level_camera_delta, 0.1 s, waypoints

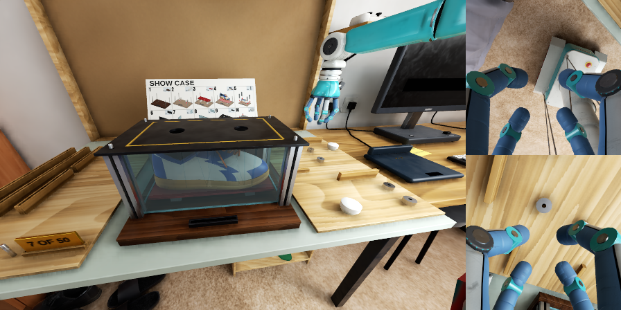R 306 156 554, 0 100 -1, -22 -1 -98, 36, tips 0 -25 123, 24 0 123, 0 25 123, -24 0 123. L -436 37 -22, 0 100 1, -10 -1 100, 40, tips 0 26 123, 26 0 123, 0 -27 124, -26 0 123. Base. Head -32 29. Camera 297, 0 48 88, 100 0 0

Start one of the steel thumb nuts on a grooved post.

R505575503500501500501t500499499i500500500m500500500r500500500 L500501500t500500500i500500500m500500500r499500500 B499500500 E505500
